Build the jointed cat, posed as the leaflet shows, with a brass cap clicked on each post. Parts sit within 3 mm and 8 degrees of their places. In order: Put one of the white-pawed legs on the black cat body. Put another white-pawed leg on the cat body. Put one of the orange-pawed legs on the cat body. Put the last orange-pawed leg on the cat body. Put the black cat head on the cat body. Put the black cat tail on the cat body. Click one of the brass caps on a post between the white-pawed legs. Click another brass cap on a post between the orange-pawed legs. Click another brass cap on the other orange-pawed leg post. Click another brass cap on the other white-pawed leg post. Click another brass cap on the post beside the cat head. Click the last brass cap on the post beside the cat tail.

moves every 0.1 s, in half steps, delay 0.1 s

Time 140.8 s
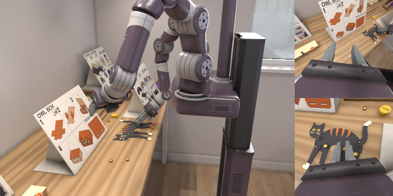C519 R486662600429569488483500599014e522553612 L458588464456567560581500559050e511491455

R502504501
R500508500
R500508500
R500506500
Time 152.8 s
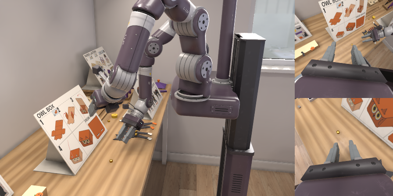C519 R469655530451566443424500565033e506548567 L458588464456567560581500559050e511491455

R477516432497500503500e514532456 Le497500497
R487520464
R498516487
R501506498
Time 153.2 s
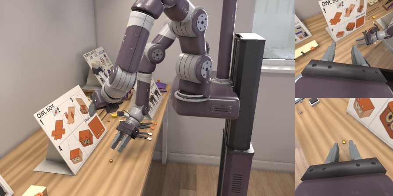C519 R464659518450564442424500565033e508553557 L458588464456567560580500559050e511490454

hold
hold
R487508483
R474518465
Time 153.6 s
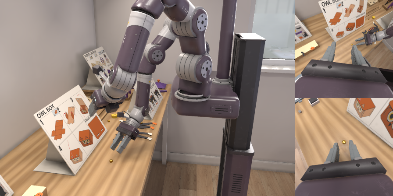C519 R464659518450564442424500565033e508554557 L458588464456567560581500559050e511490454

R474522465
R482520474
R491516488
R501512498
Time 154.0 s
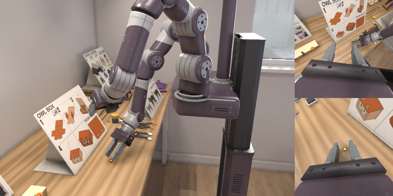C519 R458664511450564442424500565033e506560553 L458588463456567560581500559050e511490454

R502506501
R502506501
R501504503
R501504503
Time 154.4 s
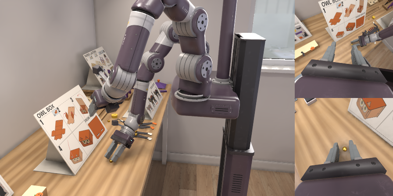C519 R458666510450564442424500565033e506562553 L458588464456567560581500559050e511490454

hold
hold
hold
R504498501500500500467
hold
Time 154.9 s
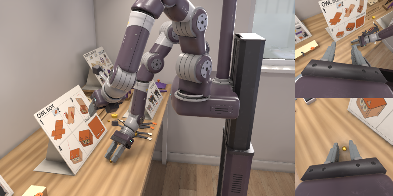C519 R458667511450564442424500565033e506563553 L458588464456567560581500559050e511490454

R502498501
hold
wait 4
R503498503
hold
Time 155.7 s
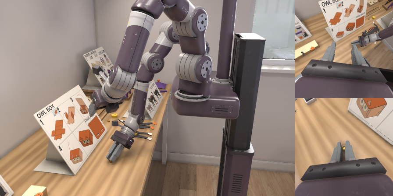C519 R458667511450564442424500565014e506563553 L458588464456567560581500559050e511490454

hold
R502498501
hold
R502494501
R503478503
R505460510
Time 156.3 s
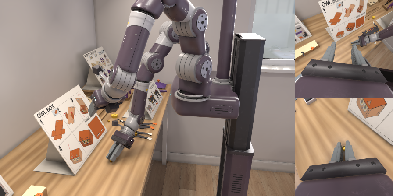C519 R458666511450564442424500565014e506563553 L458588464456567560581500559050e511490454

R510450538500506500500
R518452568500510500500
R521464590500514500500
R523476597500516500500
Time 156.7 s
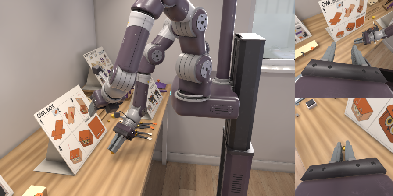C519 R460657518448564444427500568014e507553557 L458588464456567560581500559050e511490454

R523486602499516502500
R523492602499516502500e493486561 Le499500502
R525498602500516500500
R524500604500518500500
